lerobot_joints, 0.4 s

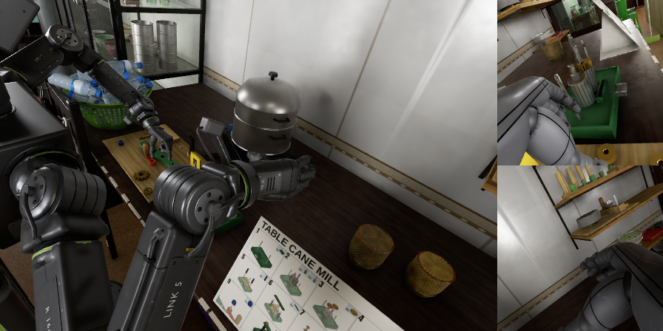R joints 136 124 -81 136 81 -67 92, 340 -440 496, 81 48 -33, 53 -84 10, 81, tips 13 -10 103, 18 89 104, 3 90 105, -11 90 102, -24 88 86. L joints 112 38 -146 100 9 32 93, 455 101 141, -27 -30 -91, -35 92 -20, 42, tips 13 -2 104, 12 -77 106, 5 -37 62, -8 -34 55, -18 -33 50. Torso joints 685. Base. Camera -3 -618 752, 66 46 -59, 65 -75 14
{"right_j1.pos": 135.8, "right_j2.pos": 123.8, "right_j3.pos": -81.1, "right_j4.pos": 136.2, "right_j5.pos": 81.3, "right_j6.pos": -66.6, "right_j7.pos": 92.0, "right_grip.pos": 100, "right_thumb_x.pos": 12.5, "right_thumb_y.pos": -10.4, "right_thumb_z.pos": 103.3, "right_index_x.pos": 17.7, "right_index_y.pos": 89.0, "right_index_z.pos": 104.3, "right_middle_x.pos": 3.3, "right_middle_y.pos": 89.6, "right_middle_z.pos": 105.3, "right_ring_x.pos": -10.5, "right_ring_y.pos": 89.9, "right_ring_z.pos": 102.2, "right_little_x.pos": -23.7, "right_little_y.pos": 87.9, "right_little_z.pos": 85.8, "left_j1.pos": 111.5, "left_j2.pos": 38.2, "left_j3.pos": -146.1, "left_j4.pos": 100.0, "left_j5.pos": 8.8, "left_j6.pos": 32.5, "left_j7.pos": 92.7, "left_grip.pos": 52, "left_thumb_x.pos": 12.8, "left_thumb_y.pos": -2.4, "left_thumb_z.pos": 104.4, "left_index_x.pos": 12.3, "left_index_y.pos": -76.7, "left_index_z.pos": 105.6, "left_middle_x.pos": 5.2, "left_middle_y.pos": -36.5, "left_middle_z.pos": 62.1, "left_ring_x.pos": -8.4, "left_ring_y.pos": -34.1, "left_ring_z.pos": 55.4, "left_little_x.pos": -17.7, "left_little_y.pos": -33.1, "left_little_z.pos": 50.2, "t1.pos": 685.0, "forward.pos": 0.0, "left.pos": 0.0, "turn_left.pos": 0.0}

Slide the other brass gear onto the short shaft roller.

{"right_j1.pos": 135.8, "right_j2.pos": 123.7, "right_j3.pos": -81.1, "right_j4.pos": 136.1, "right_j5.pos": 81.3, "right_j6.pos": -66.7, "right_j7.pos": 92.1, "right_grip.pos": 100, "right_thumb_x.pos": 12.5, "right_thumb_y.pos": -10.3, "right_thumb_z.pos": 103.3, "right_index_x.pos": 17.8, "right_index_y.pos": 89.0, "right_index_z.pos": 104.3, "right_middle_x.pos": 3.3, "right_middle_y.pos": 89.6, "right_middle_z.pos": 105.3, "right_ring_x.pos": -10.6, "right_ring_y.pos": 89.9, "right_ring_z.pos": 102.2, "right_little_x.pos": -23.7, "right_little_y.pos": 87.8, "right_little_z.pos": 85.8, "left_j1.pos": 105.4, "left_j2.pos": 39.9, "left_j3.pos": -145.4, "left_j4.pos": 90.1, "left_j5.pos": -14.9, "left_j6.pos": 47.8, "left_j7.pos": 95.9, "left_grip.pos": 52, "left_thumb_x.pos": 12.8, "left_thumb_y.pos": -2.2, "left_thumb_z.pos": 104.4, "left_index_x.pos": 12.3, "left_index_y.pos": -76.8, "left_index_z.pos": 105.6, "left_middle_x.pos": 5.2, "left_middle_y.pos": -36.6, "left_middle_z.pos": 61.6, "left_ring_x.pos": -8.5, "left_ring_y.pos": -34.1, "left_ring_z.pos": 55.3, "left_little_x.pos": -18.2, "left_little_y.pos": -33.2, "left_little_z.pos": 49.5, "t1.pos": 684.7, "forward.pos": 0.0, "left.pos": -0.1, "turn_left.pos": 0.0}
